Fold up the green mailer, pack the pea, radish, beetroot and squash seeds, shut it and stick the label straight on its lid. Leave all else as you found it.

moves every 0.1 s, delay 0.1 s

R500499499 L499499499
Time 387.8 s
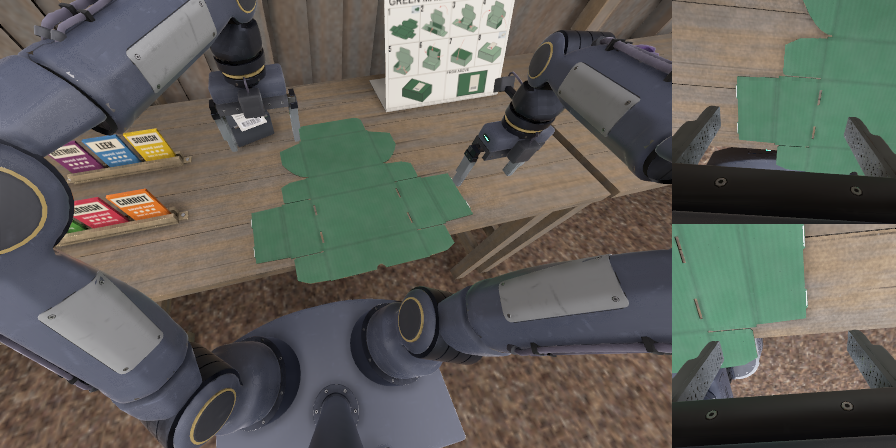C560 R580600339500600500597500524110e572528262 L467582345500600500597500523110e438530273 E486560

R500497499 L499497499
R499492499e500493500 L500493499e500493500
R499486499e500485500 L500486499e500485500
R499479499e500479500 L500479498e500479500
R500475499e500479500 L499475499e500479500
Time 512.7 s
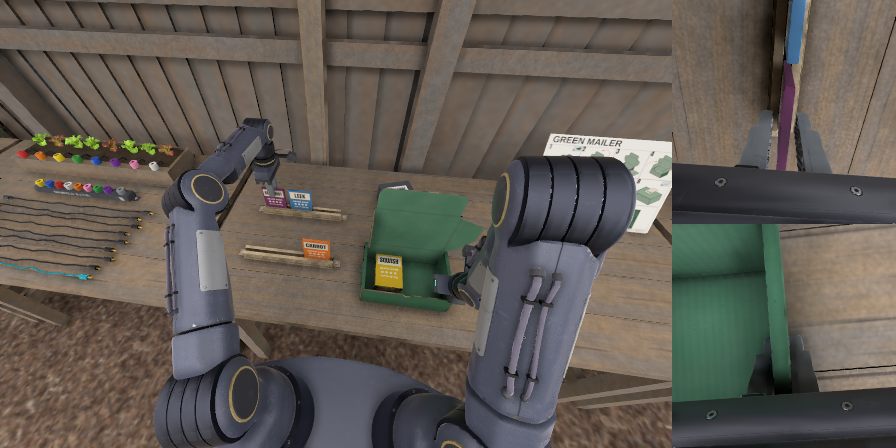C550 R580668333507588547599500486009e557542292 L447648411501600500487500401019e435581334 E508550

L500499499
L501499499500500500497
hold
L500499499501500500497
hold
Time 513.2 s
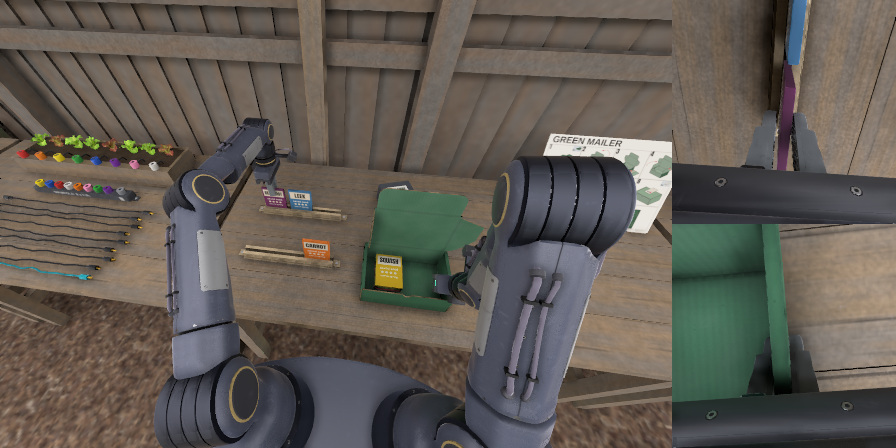C550 R580668333507588547599500486009e557542292 L447648411500600500486500401010e435581333 E508550

L500499499500500500497
hold
L501498499
L501489499
L501478499
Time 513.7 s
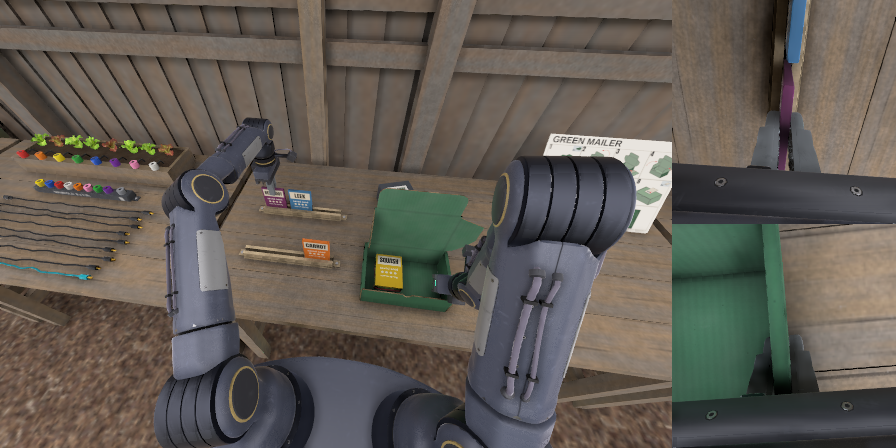C550 R580668333507588547599500486009e557542292 L446648411500600500486500401007e435580333 E508550

L501471499500500500496
L501474498
L501483499
L501492499500500500508
hold
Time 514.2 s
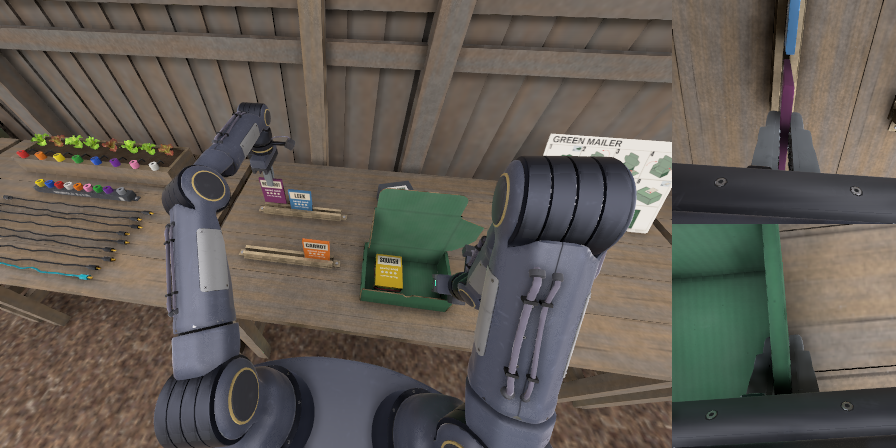C550 R580668333507588547599500486009e557542292 L446637411500600500486500401007e437578333 E508550

hold
hold
hold
hold
L499478491501500500500
L498457483502500500500
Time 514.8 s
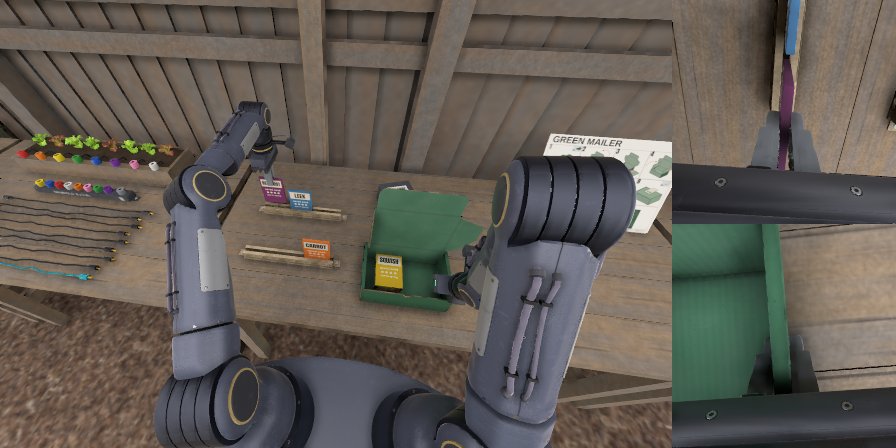C550 R580668333507588547599500486009e557542292 L446634409500600500486500401007e436576331 E508550

L497447477503500500500
L497454475503500500500
L498469472503500499500e480469471
L500483467503500499500e477471467
L507494459503500499500
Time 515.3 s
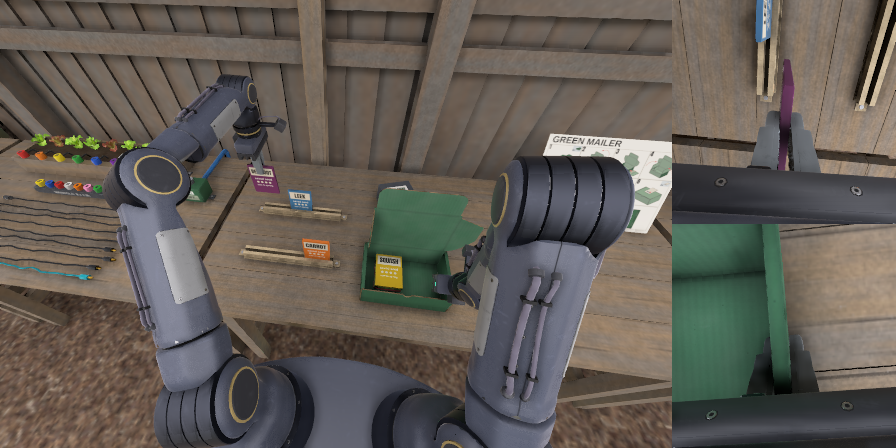C550 R580668333507588547599500486009e557542292 L445615396501600506486506401007e427557316 E508550

L516497451504500499500
L524499448504500499500
L529500448504500500500
L532501451503500500500
L534500452503500499500
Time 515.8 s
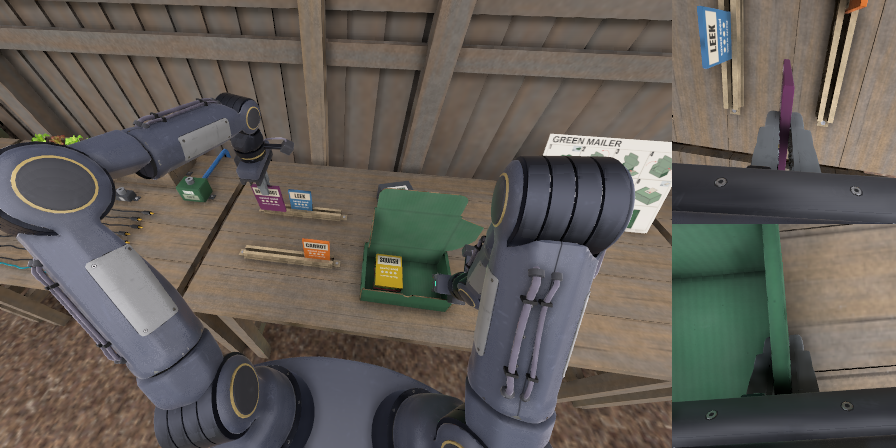C550 R580668333507588547599500486009e557542293 L455615374501599513487513402007e423544298 E508550

L536500454503500499500
L537500456503501499500
L540500457504501500500
L541500460504500499500
L543501463505500499500
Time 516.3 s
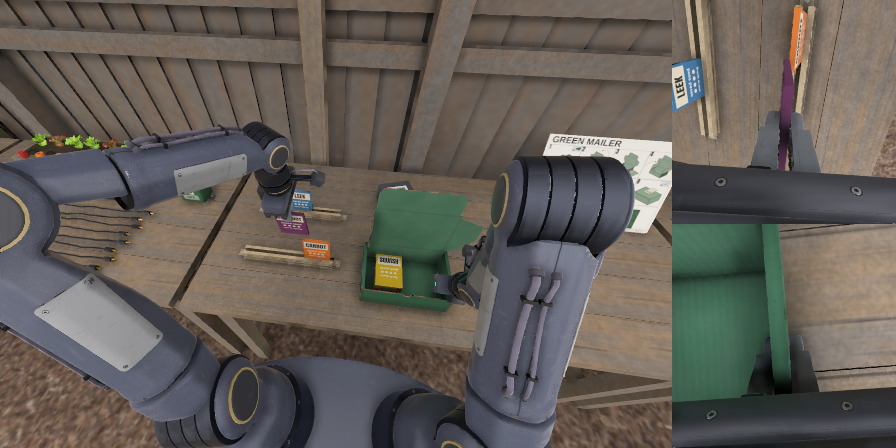C550 R580668333507588547599500486009e557542293 L474615352502598520486520403007e426535282 E508550

L545503465505500499500
L547506467506501499500
L548509470505500499500
L551511474506500499500
L551511480506500499500
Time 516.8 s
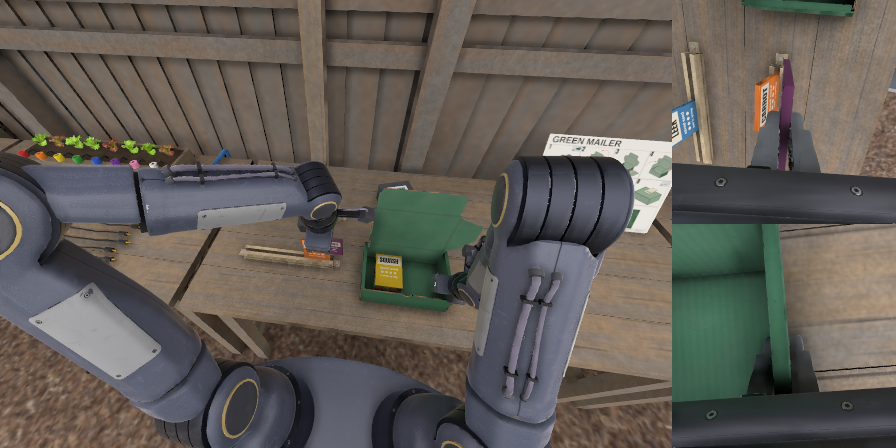C550 R580668333507588547599500486009e556542293 L500619334504595531487531406007e433534284 E508550

L554511485505500499500
L556510490505500499500e542509536
L556510493504500499500
L555511494504500499500
L545513497504501499500
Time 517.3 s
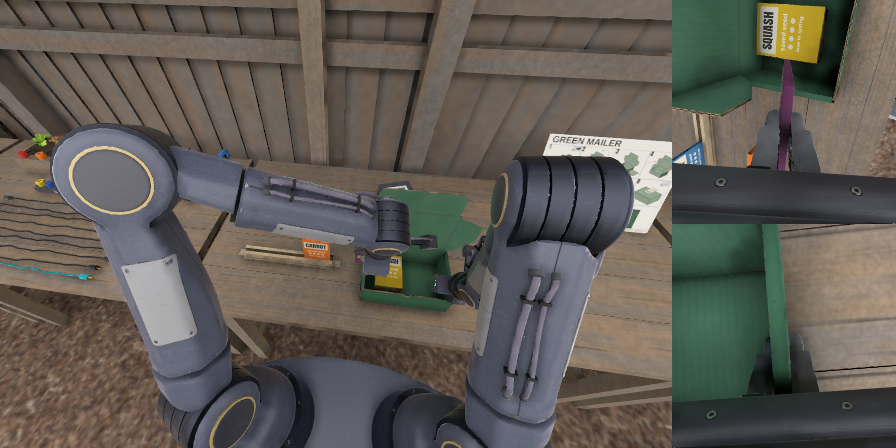C550 R580668333507588547599500486009e556542292 L529625329505592538487538409007e455538300 E508550

L535516503504501499500
L522518517503500499500
L516522530
L509523533
L505523527
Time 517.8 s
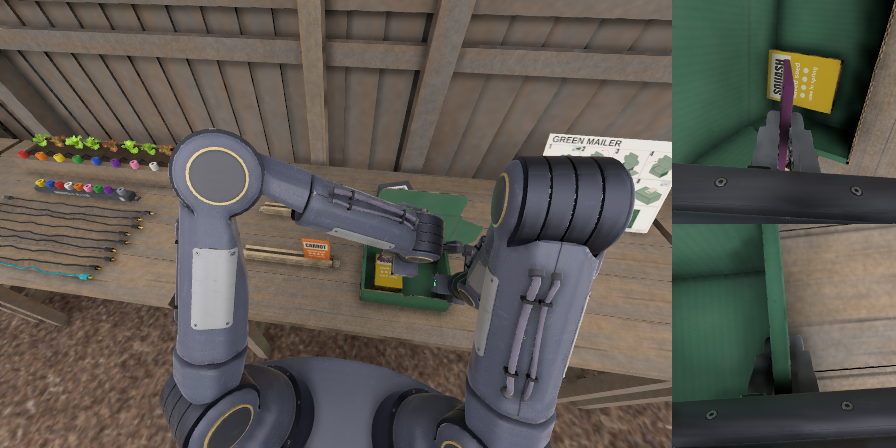C550 R580668333507588547599500486009e556542292 L541634337506591542487542410007e468544307 E508550

L503523520
L502521513500500500533
L501513507
hold
hold
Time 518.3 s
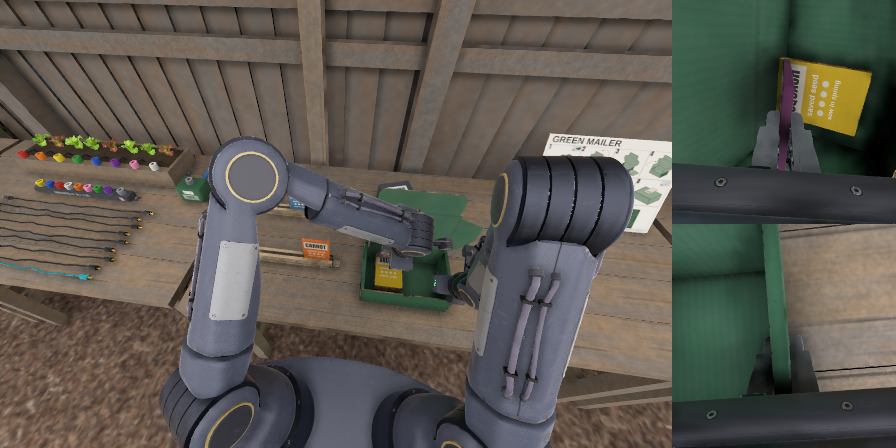C550 R580668333507588547599500486009e556542292 L542644345506591542487542410013e472550313 E508550

hold
hold
L499500498
L498506490497500500500e498504505
L498514483494500501500
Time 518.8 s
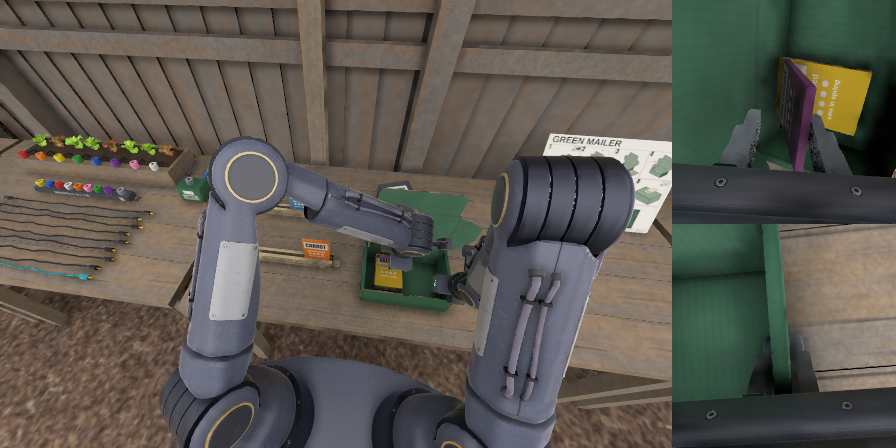C550 R580668333507588547599500486009e556542293 L542644345506591541487542410040e472550313 E508550

L497520481491500501500
L498523482490500501500
L498526486490500501500
L498526489490500502500
L498524487489500502500
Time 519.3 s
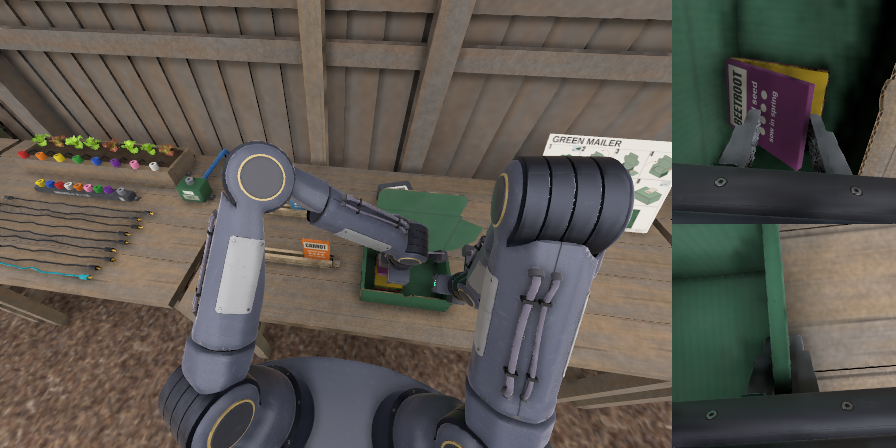C550 R580668333507588547599500486009e556542293 L541657336503597524486525404040e474557319 E508550

L498517485489500501504
L498496486492500501500
L498474488495500501500
L499461490497500500500
L499462491497500500500
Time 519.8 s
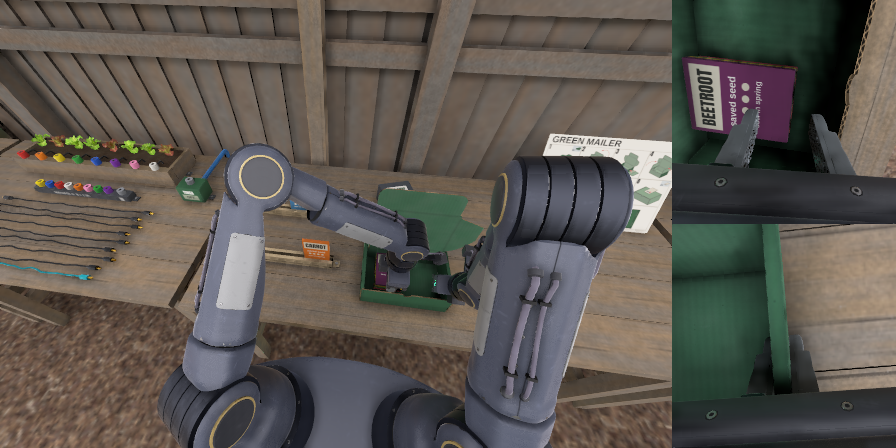C550 R580668333507588547599500486009e556542293 L540654330502599512486512402044e472558321 E508550

L499476494
hold
hold
hold
hold
L483502485495500501497e486500503
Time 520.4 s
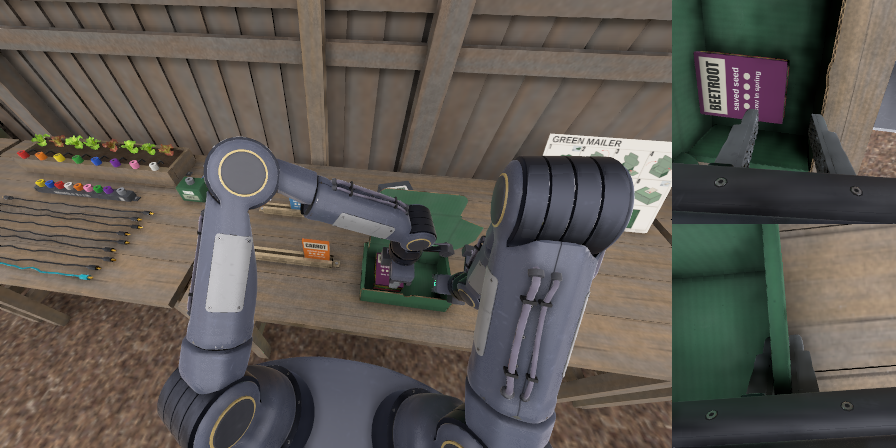C550 R580668333507588547599500486009e556542293 L539646328502599510486510402044e468554318 E508550

L469503473490500502496
L473502478491500501500
L490501490496500501497
hold
L500500499500500500497
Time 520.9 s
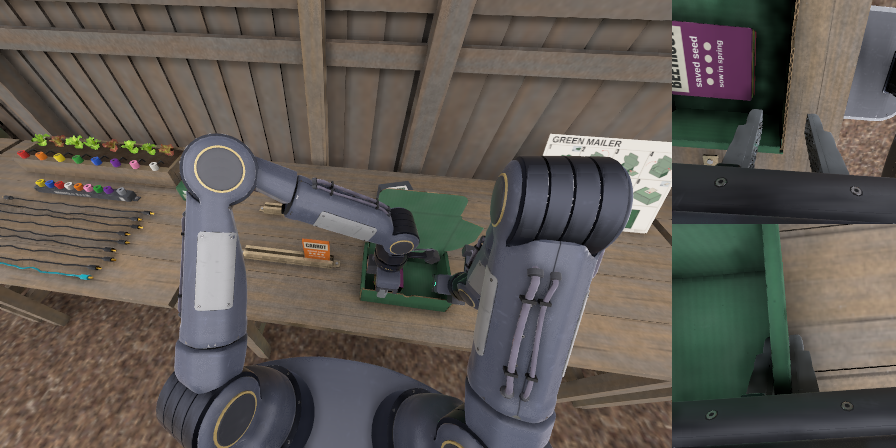C550 R580668333507588547599500486009e556542293 L531647321500600500486500401037e462553319 E508550

hold
L500500499500500500497
hold
hold
hold
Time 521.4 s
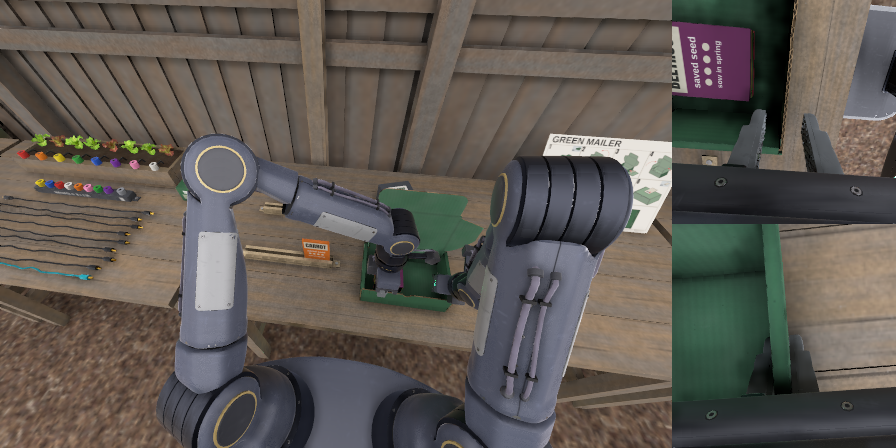C550 R580668333507588547599500486009e556542293 L531648321500600500486500401031e461553319 E508550

R499504500 L499499500
R498504501 L497499501 B500498500
R495504502 L495499501 B499495500
R492504503 L494500501 B498493500
R491504504 L492500502 B498491500
R489504504 L489499504 B498489500
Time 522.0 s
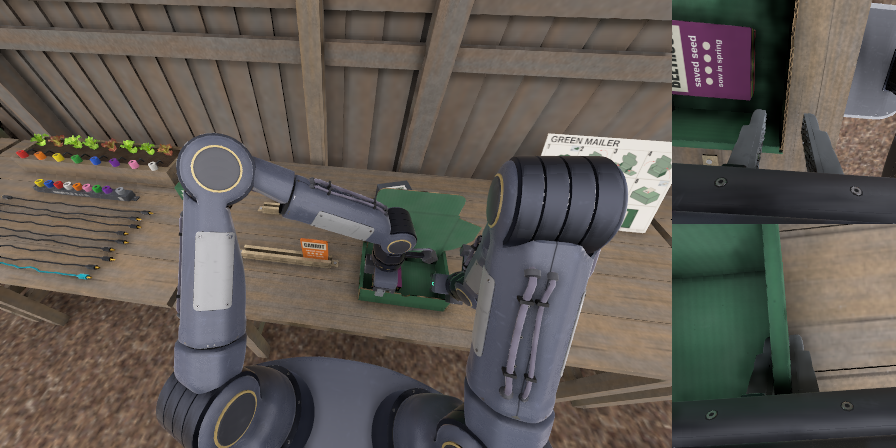C550 R578668334507588547599500486009e555542293 L529648321500600500486500401031e460553319 E508550

R487504505 L487499505 B497487500
R485504505 L487500504 B497486500
R485504506 L486500504 B497485500
R484504506 L485500505 B497485500
R484504506 L485500505 B496485500
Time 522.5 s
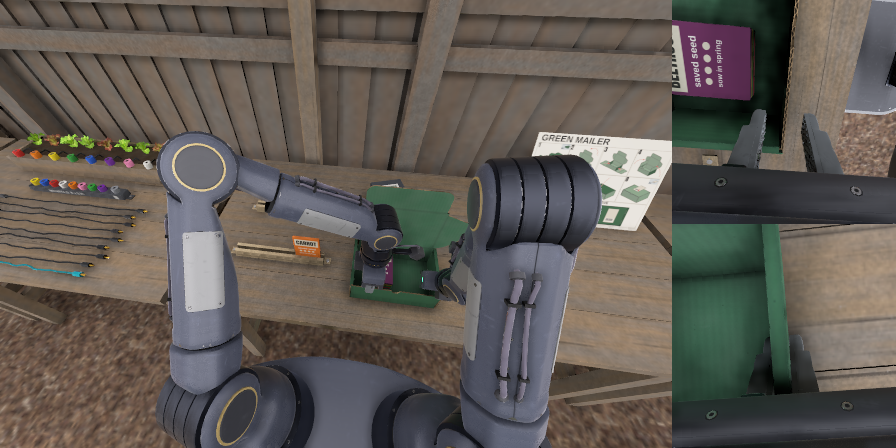C550 R571668336507588547599500486009e548542292 L522647324500600500486500401031e453552317 E508550

R483504506 L484499505 B496484500
R483504506 L485499505 B497484500
R484504505 L486500504 B497485500
R486504505 L487500504 B497487500
R488504504e474510506 L488499503 B497489500
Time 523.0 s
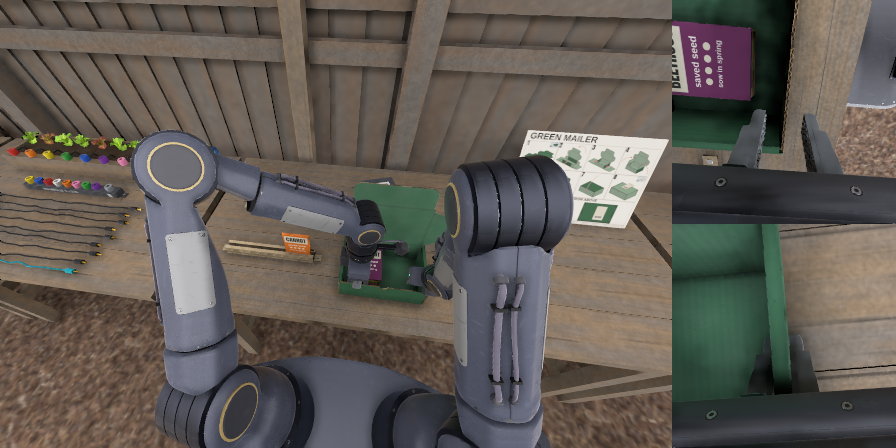C550 R563668339507588547599500486009e542543292 L514648327500600500486500401031e447550315 E508550

R489504504e476510506 L490499502 B498490500
R491504503 L493500502 B498492500
R493504502 L495500501 B499494500
L497500500
L498499500
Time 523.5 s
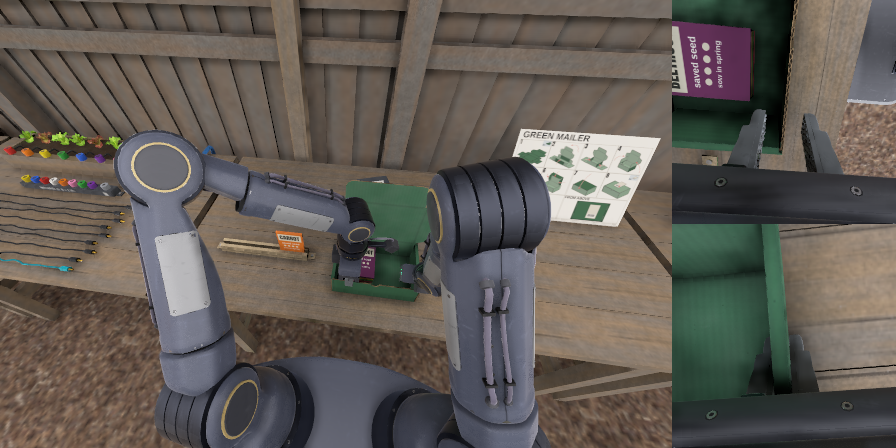C550 R560668341507588547599500486009e538543292 L510648328500600500486500401031e444550315 E508550

hold
hold
hold
R500499499500500500500 L501515498
L501529498
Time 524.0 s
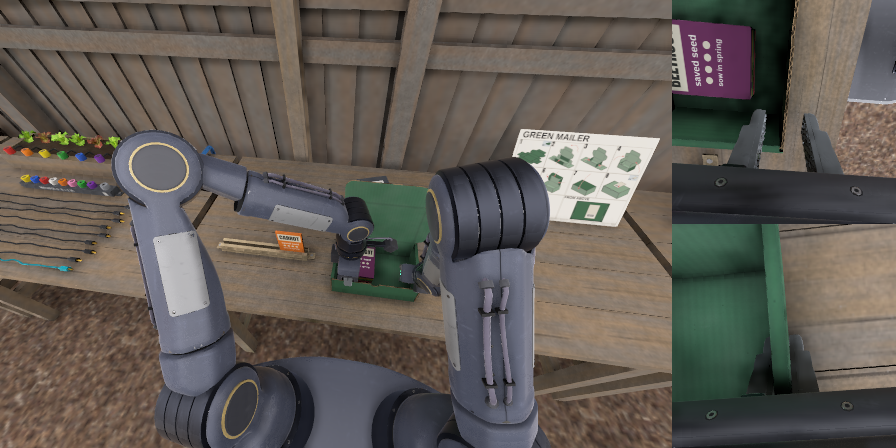C550 R560668340507588547599500486009e539543292 L510649329500600500486500401031e444550316 E508550

L501536498
L500531498
L500519498
hold
L500500499
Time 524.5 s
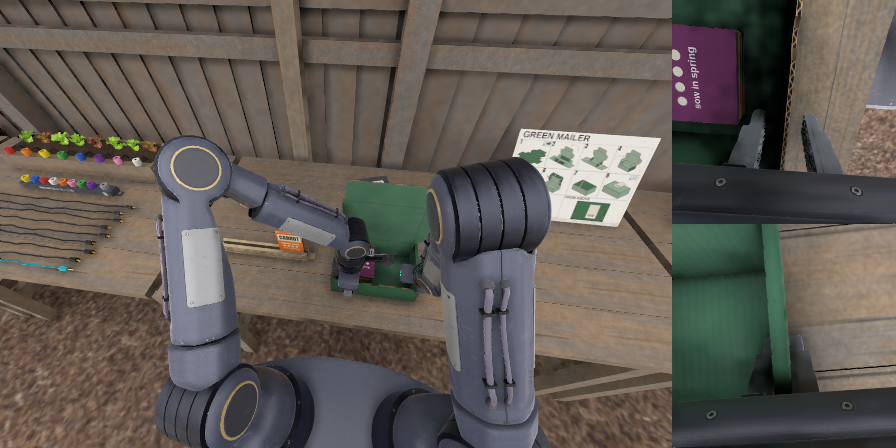C550 R560668340507588547599500486009e538543291 L510662328500600500486500401031e449555321 E508550

L500500499500500500469
hold
hold
hold
hold
hold
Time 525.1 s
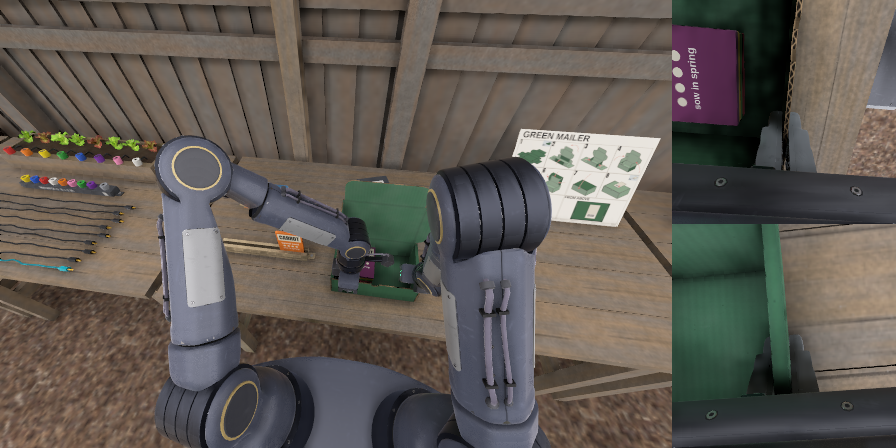C550 R560668340507588547599500486009e538543291 L510662328500600500486500401003e449556321 E508550

hold
hold
R500500499500500500527
hold
hold
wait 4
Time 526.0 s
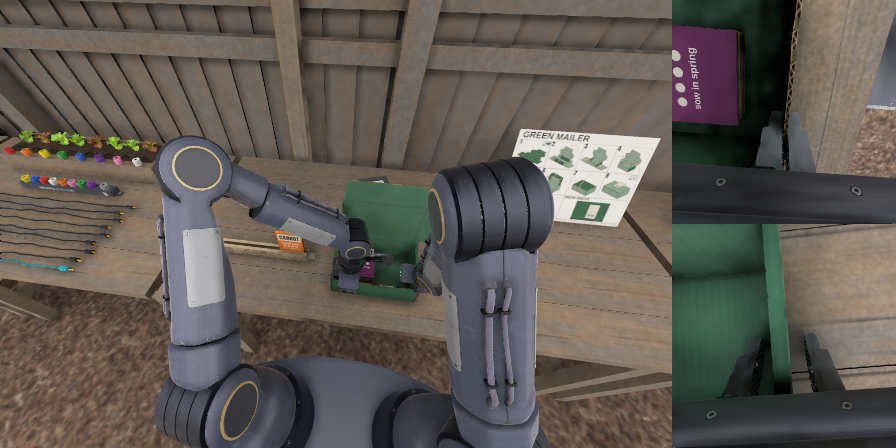C550 R560668340507588547599500486036e539543291 L510662328500600500486500401003e449556321 E508550

hold
R499491493 L500501499
R497475480 L500503499
R496461473 L499504499
R497455476
R499458484497504504494
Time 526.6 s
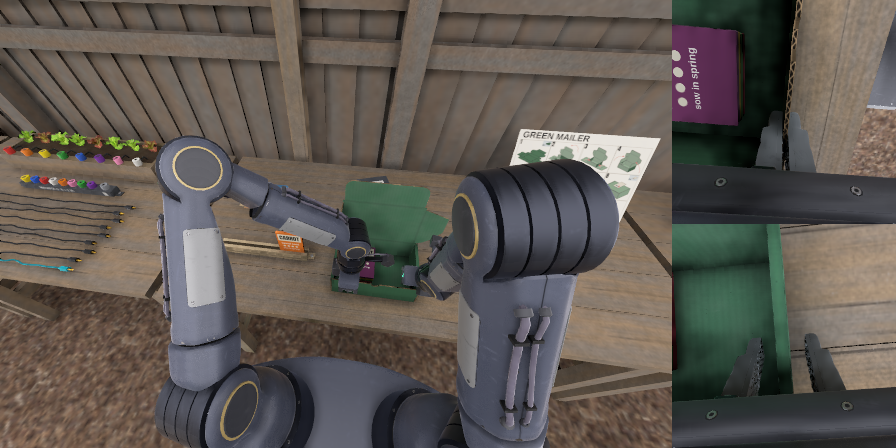C550 R559660334507588547599500486036e542535280 L510662328500600500486500401003e449556321 E508550

R501465493492510511500
R506469500487516516500
R511467503484519520500
R511466503482520523500
R512465504482521525500
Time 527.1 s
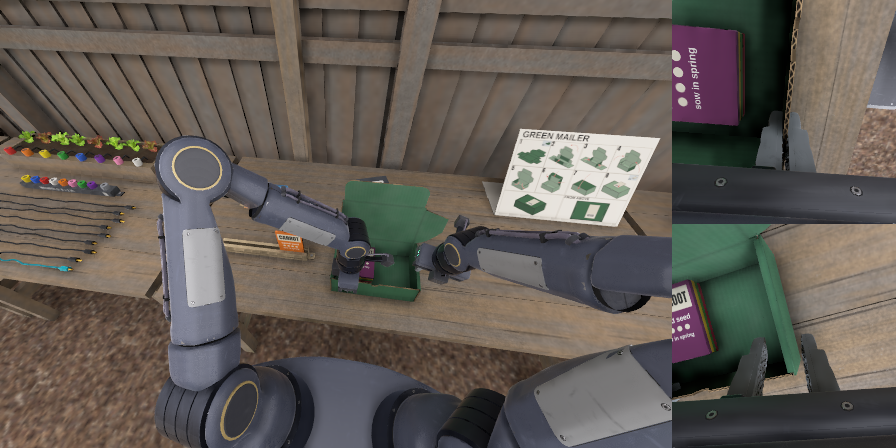C550 R561639331493595529590519461030e575530257 L510662328500600500486500401003e449556321 E508550

R512466505482521525500
R513466507482522525500
R512469508481521524500
R509472509481521524500
R505472512481522525500
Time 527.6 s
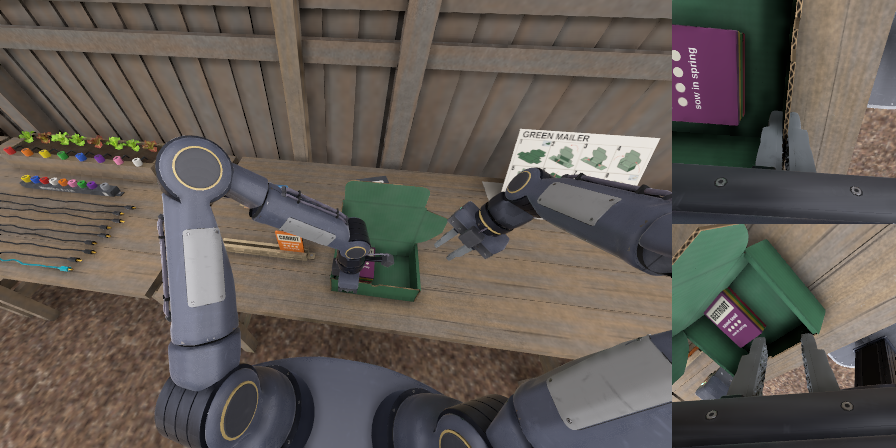C550 R568622335457590508555533423030e579533264 L510662328500600500486500401003e449556321 E508550

R501472517482522524500
R499471523481521524500
R496472531481521524500
R493474536481522524500
R489477541481522524500
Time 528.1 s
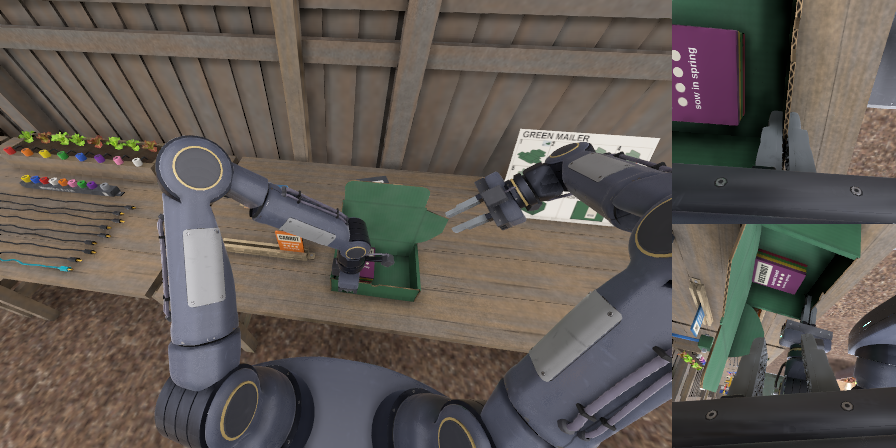C550 R568608345427568504514521403030e581538277 L510662328500600500486500401003e449556321 E508550

R488481539483519522500e502519530
R491490524489512513500
hold
hold
R499500499
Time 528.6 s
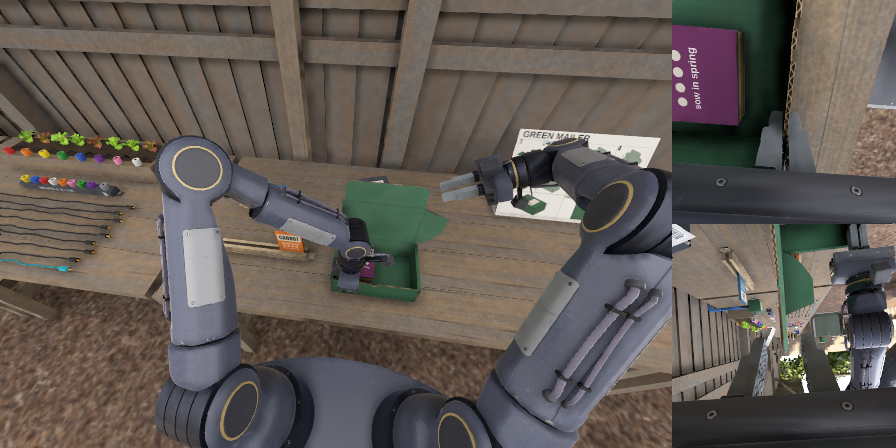C550 R565600360413547512486498401030e582544287 L510662328499600500486500401003e449556321 E508550

R496502500
R486507501
R477512502
R472514503
R476512503501501500500
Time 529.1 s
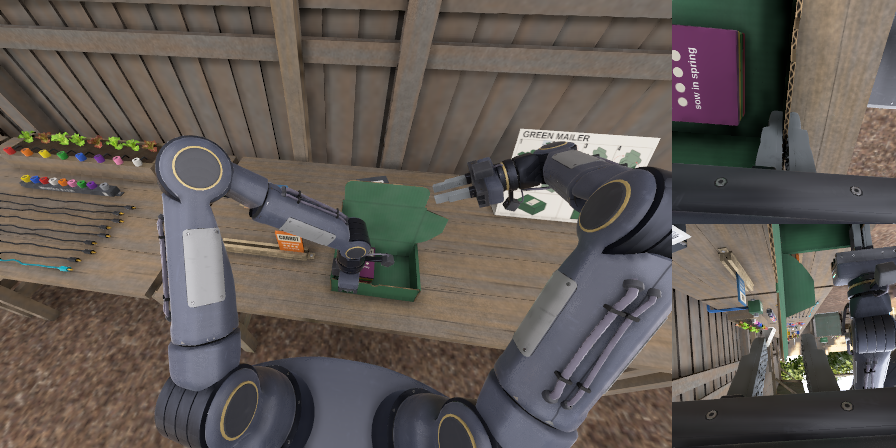C550 R560603360413547512486498401030e580544288 L510662328500600500486500401003e449556321 E508550

R485507501
hold
R499500499500500500500
R500499499500500500470
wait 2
R499500499
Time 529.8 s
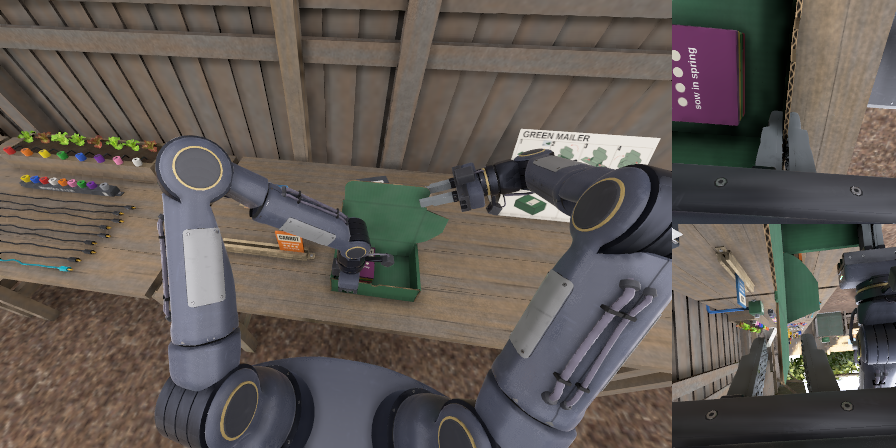C550 R554606361413547513485499401030e579544288 L510662328500600500486500401003e449556321 E508550

hold
hold
hold
hold
R499499499502500500500
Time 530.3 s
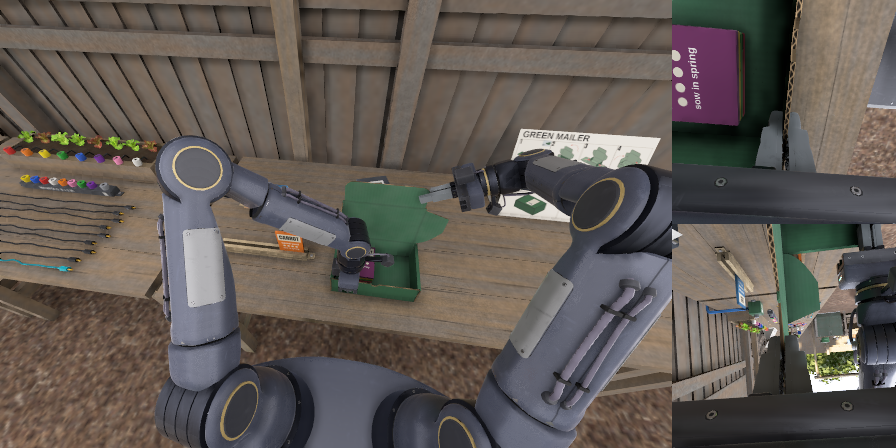C550 R553606361413547513485499401002e579544288 L510662328500600500486500401003e449556321 E508550

R499499496509500499500
R499500494516500498500
R498500493520500497500
R499500494521501497500
R499501494521501497500
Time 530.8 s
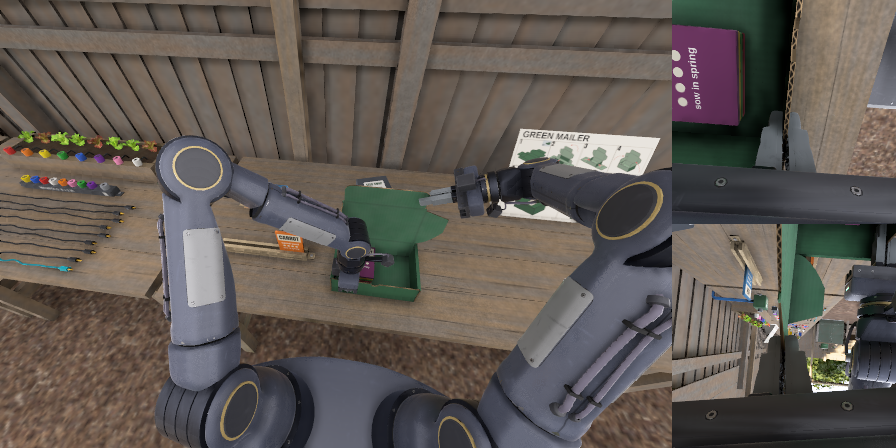C550 R553607359414545524486524404002e580540281 L510662328500600500486500401003e449556321 E508550

R499501494521501497500
R498502494521500497500
R499502495521500497500
R499503495521501497500
R499503495521501497500
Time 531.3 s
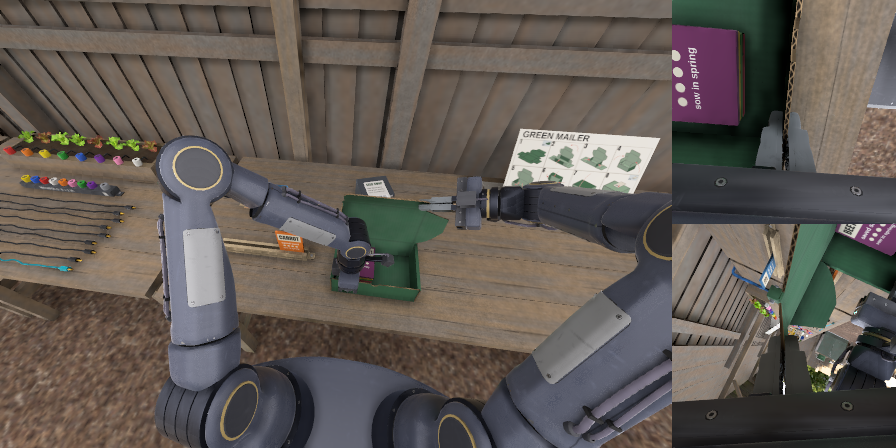C550 R553608356417538539488557419002e583537273 L510662328500600500486500401003e449556321 E508550

R499504495521500497500e502499496
R499504496521500497500
R499505496521500497500
R499505496520500497500
R499505496520500498500
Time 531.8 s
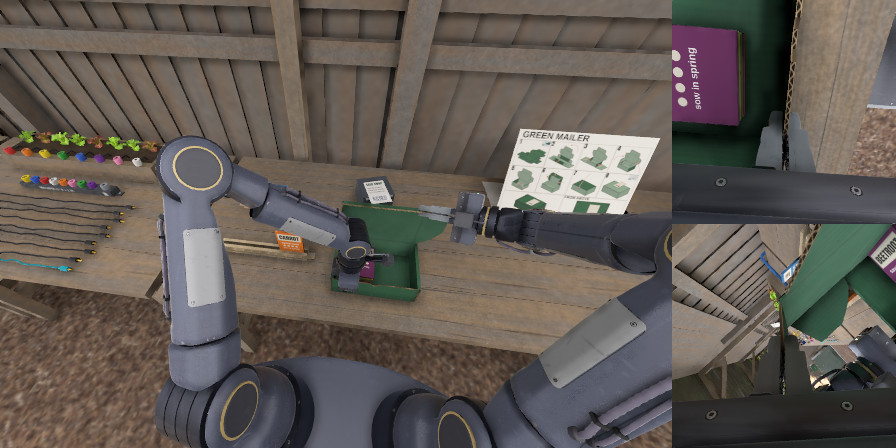C550 R552610354418528551491581442002e584537272 L510662328500600500486500401003e449556321 E508550

R499505497520500497500
R499506497520500497500
R499506498520500497500
R499506498520500498500
R499506498520500497500
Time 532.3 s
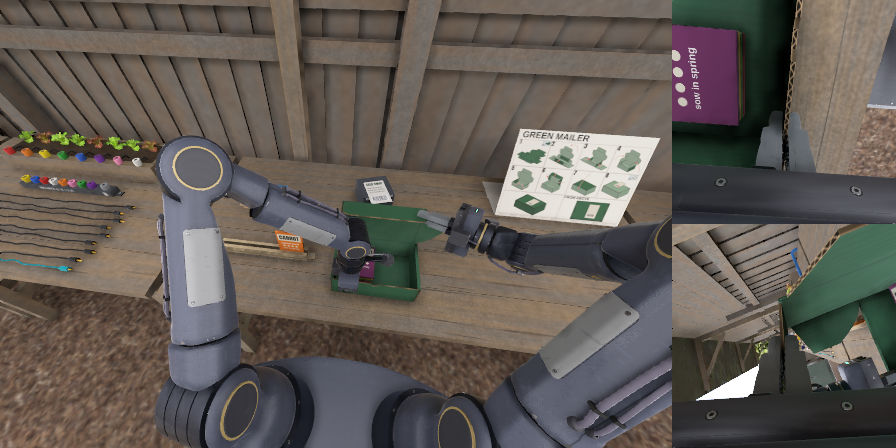C550 R552613352420510558496597478002e589541277 L510662328500600500486500401003e449556321 E508550

R499506499520500497500
R499507499520500497500
R499507500520500497500
R499507500520500497500
R499506501519500497500
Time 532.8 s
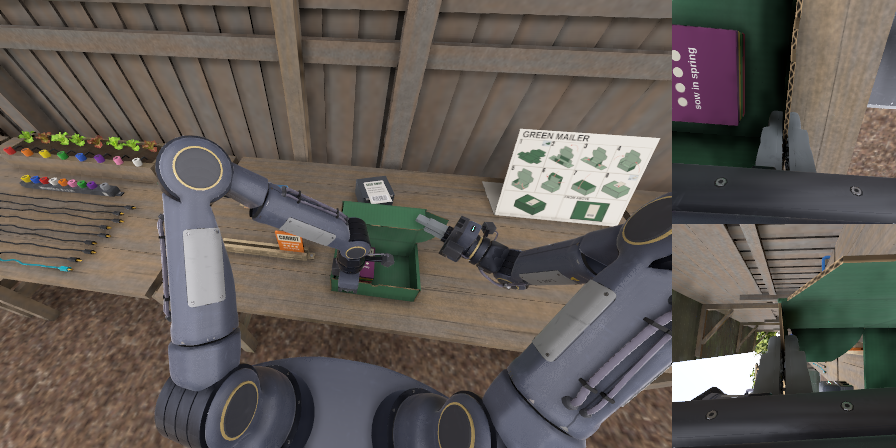C550 R552616352420495559501599510002e592547284 L510662328500600500486500401003e449556321 E508550

R499506501517500498528
R499504500510500499500
hold
hold
hold
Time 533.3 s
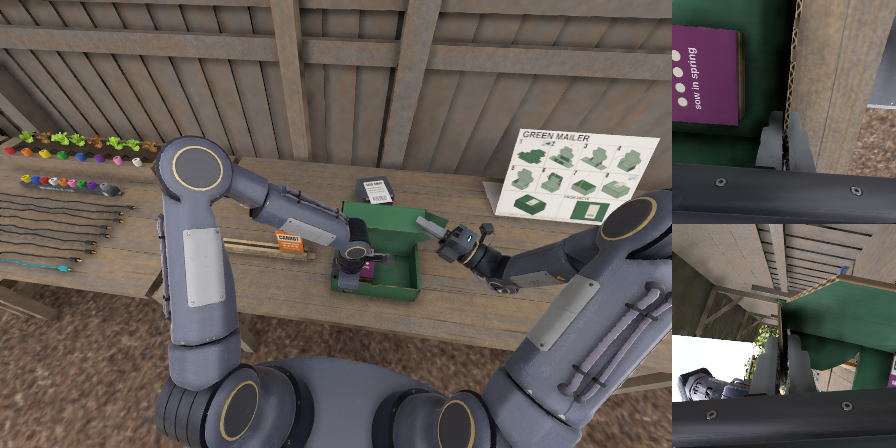C550 R552618352420486558504596529020e596554290 L510662328500600500486500401003e449556321 E508550

hold
hold
hold
R513500488496499500500
R527500477491499500470e504491485
R535502478489496498500e503491485
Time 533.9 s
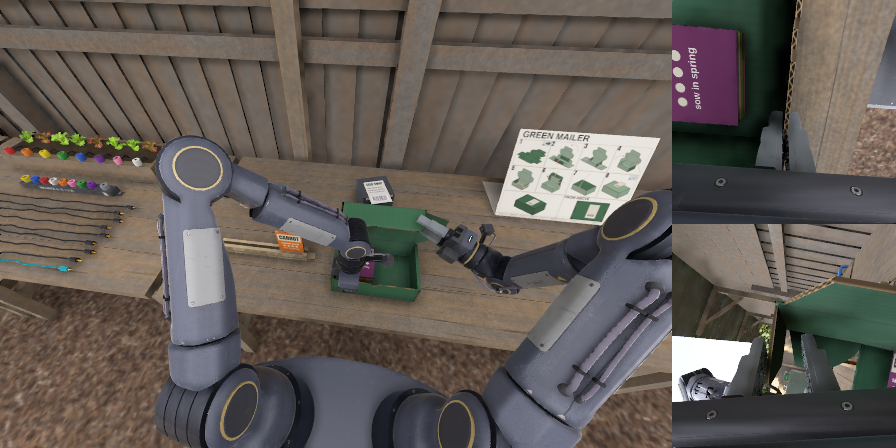C550 R556618349419488558503597525030e597552286 L510662328500600500486500401003e449556321 E508550

R534504488490492495500
R534509495490489492500
R534514497490488490500
R531517499491488490500
R528519501491487490500
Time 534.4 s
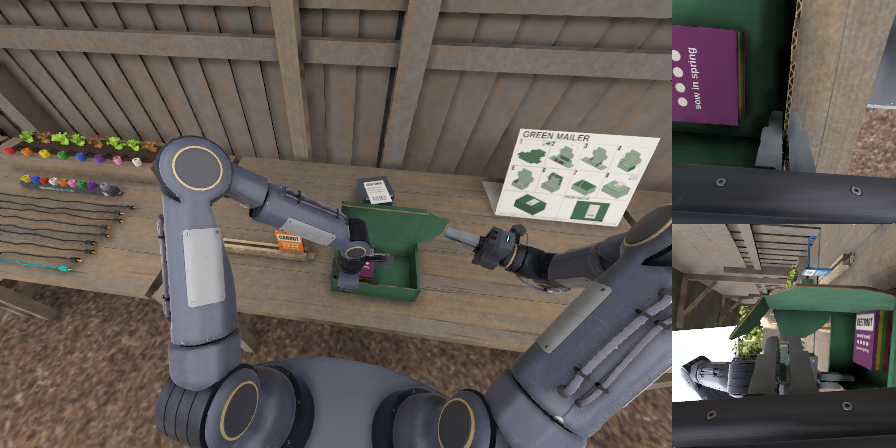C550 R574623345411508545513599508000e599553286 L510662328500600500486500401003e449556321 E508550

R519520504491488491500
R510520510492489492500
R504521523493490492500
R502523534493490492500
R498521533494492494500
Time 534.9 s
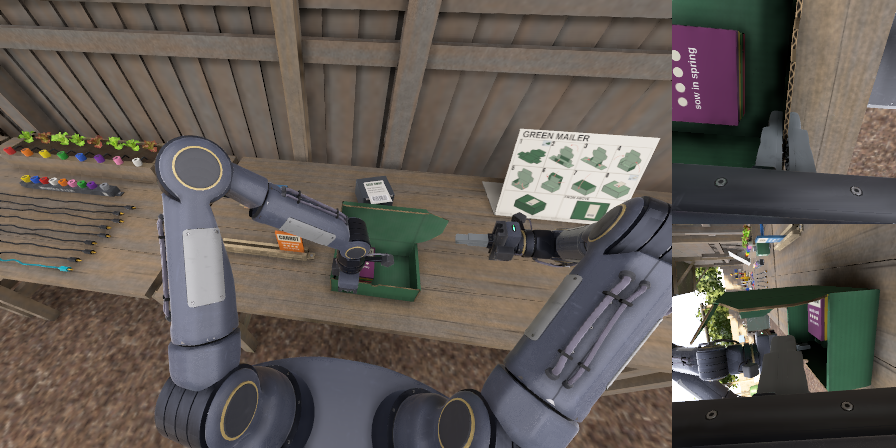C550 R581634352406527523527596498000e599565298 L510662328500600500486500401003e449556321 E508550

R493518526496494495500e491525525
R479513518498497497500
R467509510
R474504489
R488500469
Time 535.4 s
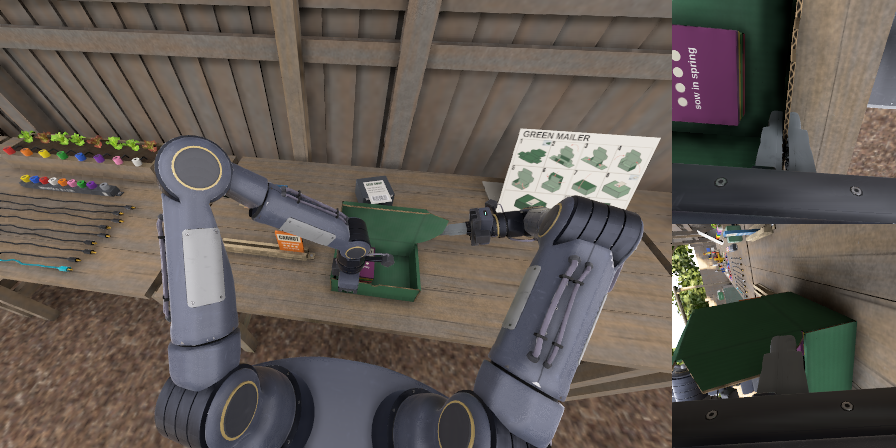C550 R573641362407534514533594495000e594569305 L510662328500600500486500401003e449555321 E508550

R491499461
R484499464
R476500476e491484493
R472499488e488489499
R469499505
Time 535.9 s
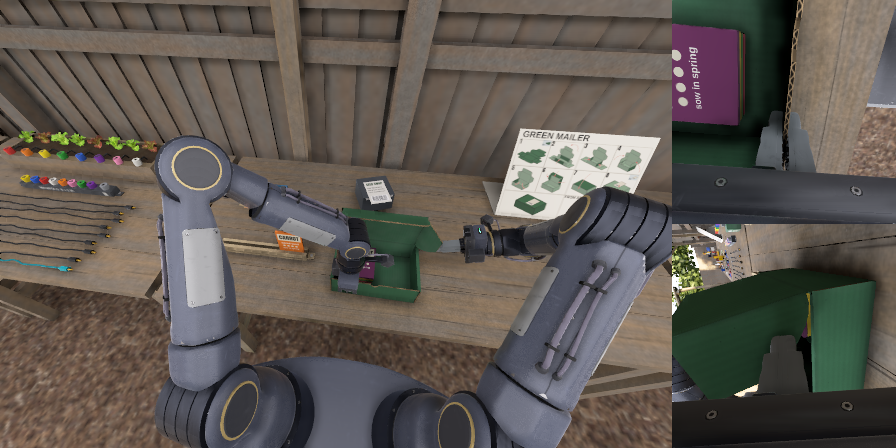C550 R565642347407534515533594495000e591559299 L510662328500600500485500401003e449556321 E508550

R468499518
R471500528
R477500532
R484501529
R490500521
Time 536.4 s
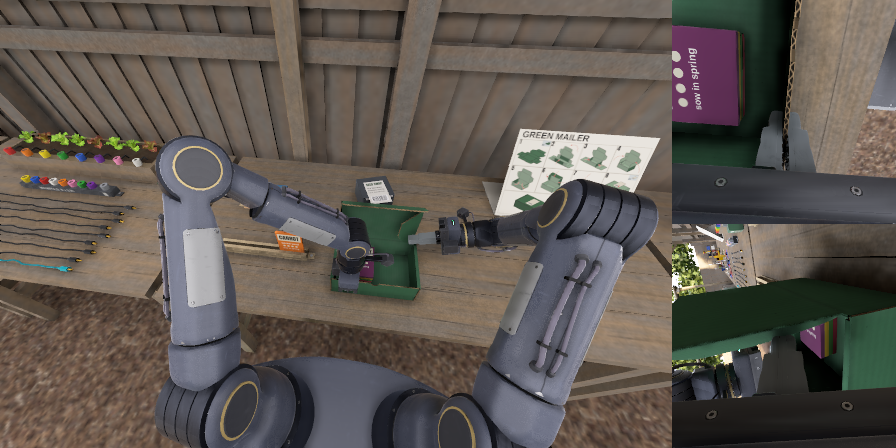C550 R551642358407534514533594495000e585562305 L510662328500600500487500401003e449555321 E508550

R496499512
R500499502
R505499484 L499504498
R511499468e505488488
R518499464
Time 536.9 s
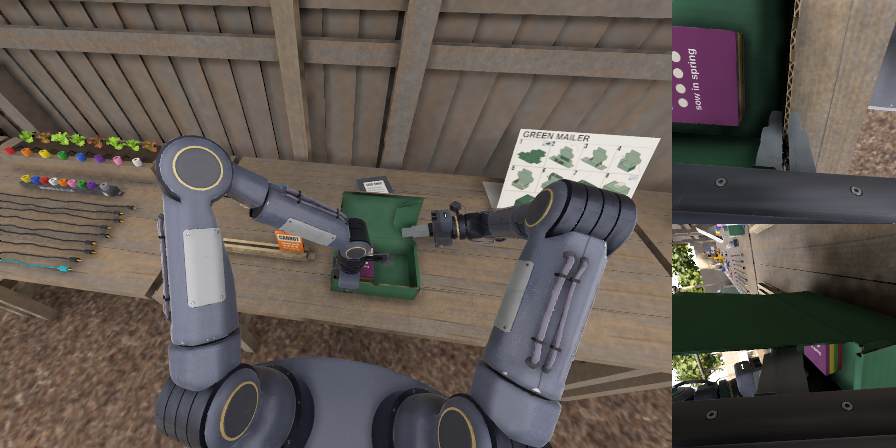C550 R551642358407534514533594495000e586560303 L510662328500600500487500401003e449555321 E508550

R523500472500500499500
R531504482499500496500
R534508492499499493500
R532512498498499491500
R524516503498500491500
